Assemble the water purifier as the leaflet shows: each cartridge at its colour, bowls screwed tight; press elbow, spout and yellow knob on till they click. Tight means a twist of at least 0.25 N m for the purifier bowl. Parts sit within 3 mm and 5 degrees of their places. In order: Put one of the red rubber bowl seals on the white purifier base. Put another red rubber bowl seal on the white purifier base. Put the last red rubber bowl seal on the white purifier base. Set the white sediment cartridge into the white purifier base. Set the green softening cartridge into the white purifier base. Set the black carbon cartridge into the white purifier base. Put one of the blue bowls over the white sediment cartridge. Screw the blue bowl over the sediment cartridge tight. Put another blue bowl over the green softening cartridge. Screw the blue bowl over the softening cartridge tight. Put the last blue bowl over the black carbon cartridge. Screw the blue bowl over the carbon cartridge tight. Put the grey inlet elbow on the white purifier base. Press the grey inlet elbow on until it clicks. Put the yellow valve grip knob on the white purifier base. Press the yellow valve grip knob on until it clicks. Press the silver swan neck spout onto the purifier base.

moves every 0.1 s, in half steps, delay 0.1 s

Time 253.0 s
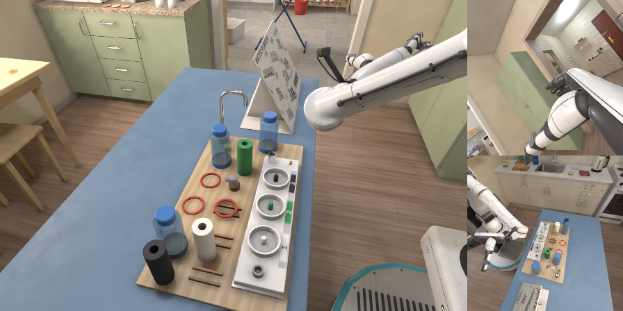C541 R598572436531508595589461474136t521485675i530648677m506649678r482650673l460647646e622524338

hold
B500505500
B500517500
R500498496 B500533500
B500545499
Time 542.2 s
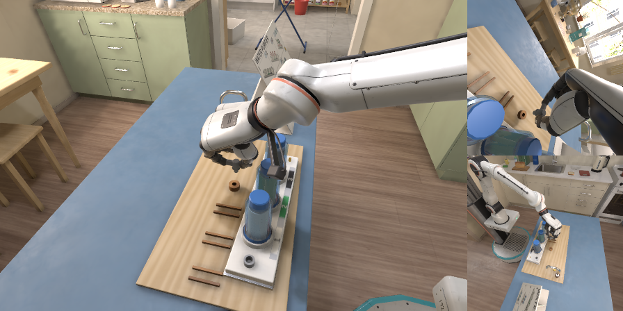C541 R499611369511591539403502523014t522541676i522590678m509564589r485560580l469559573e618522298

R515446412
R516452410498502499500
R516456408498504499500
R517468406
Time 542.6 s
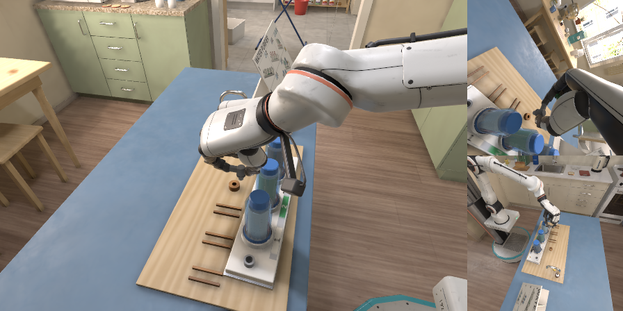C541 R502600350512591539403502525014t522541676i522590678m509564589r485560580l469559573e627520292

R518486404
R515518412499502497500
R512548426499504497500
R507578447
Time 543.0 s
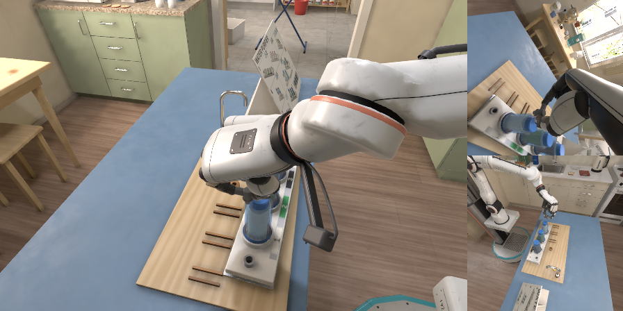C541 R505600330513591540404502527014t522541676i522590678m509564589r485560580l469559573e632520290

R506592465498502499500
R505592480
R504582489
R503564495
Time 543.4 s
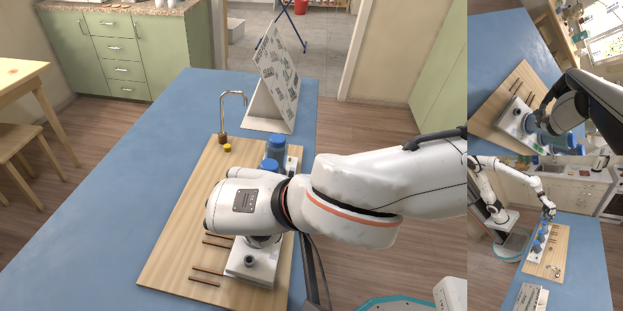C541 R506619323514591539404503528014t522541676i522590678m509564589r485560580l469559573e626520290

R503546499
R502528501
R502516501
hold
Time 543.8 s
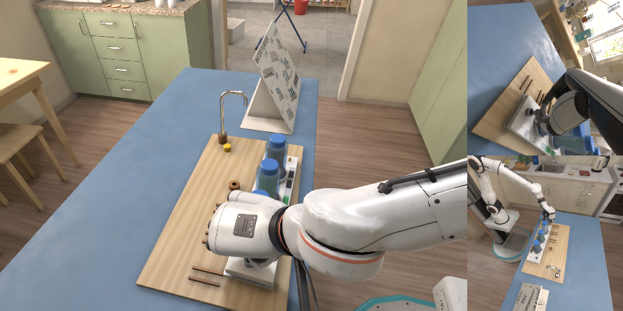C541 R506628323514591539404503528014t522541676i522590678m509564589r485560580l469559573e623521290

hold
hold
R501500503497502501500
R500504504
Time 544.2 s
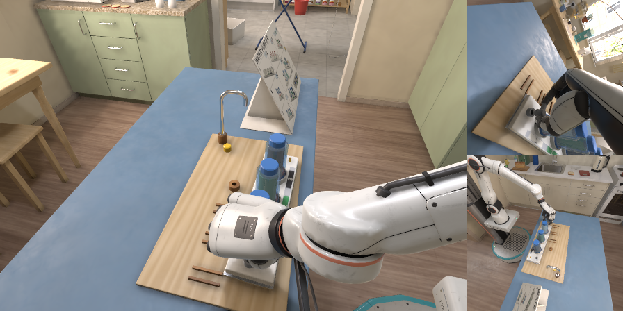C541 R506629323514591538404503529014t522541676i522590678m509564589r485560580l469559573e623521290

R499506506498502503500
R499506506498504503500
R500506504498502503500
R501508503499500502500
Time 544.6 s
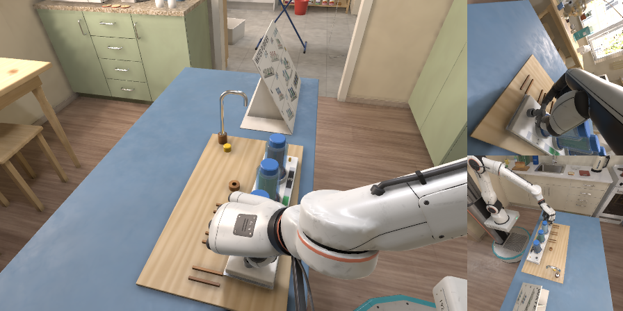C541 R506631324513592536405502530014t522541676i522590678m509564589r485560580l469559573e622521290

R502508501
R502508501t502514496r500501499
R502508501
R502508501
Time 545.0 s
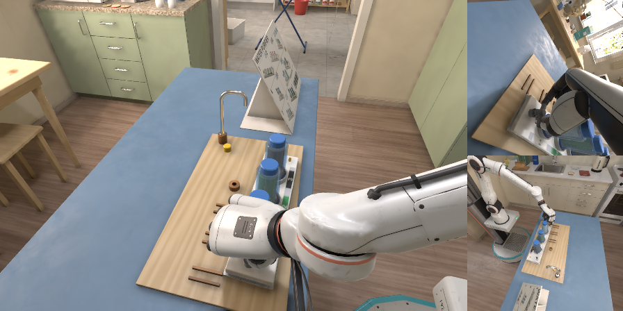C541 R506633324513592536405502530014t522542676i522590678m509564589r486561579l469559572e621521290

R502508501
R502510501
R502510501
R502498501
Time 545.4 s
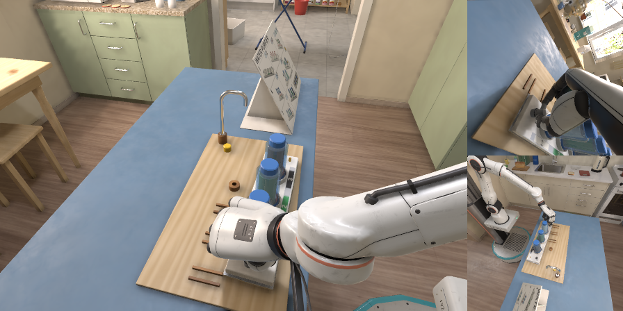C541 R506634324513592536405501530014t521542676i522590678m509564589r486561579l469559572e621521290

hold
hold
R502498501
hold
hold
